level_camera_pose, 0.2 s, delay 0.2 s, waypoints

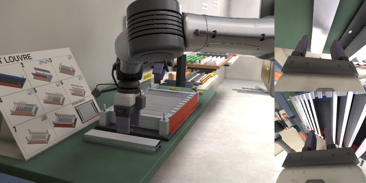R 92 217 1273, -28 71 -65, 29 71 65, 27. L -21 301 855, 0 100 0, 38 0 92, 66. Base. Camera 365, 0 23 97, 100 -2 0
R523554568472571435529571565027 L495575464500600500538500592066 B500500500

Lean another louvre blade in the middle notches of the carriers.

R523554568472572436529570566027 L494583464500600501538499592055
